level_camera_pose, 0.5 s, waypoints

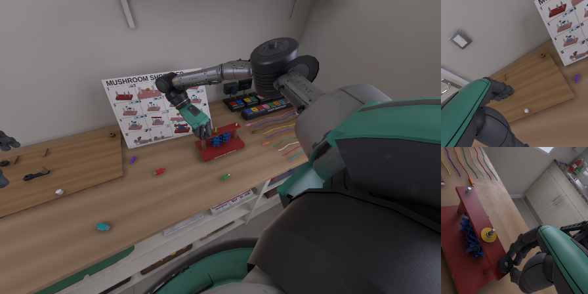R -67 409 442, 0 100 0, 88 0 -48, 7, tips 7 38 122, 24 63 125, 6 57 123, -10 40 61, -21 40 55. L -435 249 183, 0 100 0, 60 0 -80, 96, tips 15 12 123, 21 -106 124, 4 -106 125, -13 -107 122, -28 -104 102. Base. Head -37 46. Camera 529, 2 74 68, 100 -2 0
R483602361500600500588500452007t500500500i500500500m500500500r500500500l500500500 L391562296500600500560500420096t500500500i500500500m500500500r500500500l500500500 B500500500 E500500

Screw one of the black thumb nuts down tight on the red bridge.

R482602363499600500500500400002t509501501i499495499m500499501r500501496l500501497 E500499
